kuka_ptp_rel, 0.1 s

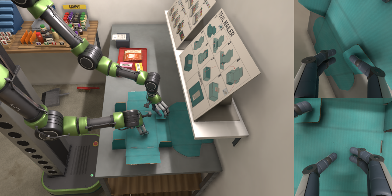R joints -10 6 82 39 -72 75, 555 -83 842, 35 0 -94, 16 -99 6, 30, tips 0 -23 146, 12 25 147, -12 23 146. L joints -17 29 52 1 -81 -28, 671 -7 869, 46 -47 -76, -53 53 -66, 33, tips 0 25 145, 12 -25 147, -12 -25 147. Torso joints 737. Base. Camera 517 -656 1806, 6 64 -77, 100 -6 2

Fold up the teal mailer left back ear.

R: GRIP(39.2)
L: PTP_REL {A1 0.19, A2 -0.38, A3 0.98, A4 0.00, A5 -0.61, A6 -0.19}
L: GRIP(33.6)
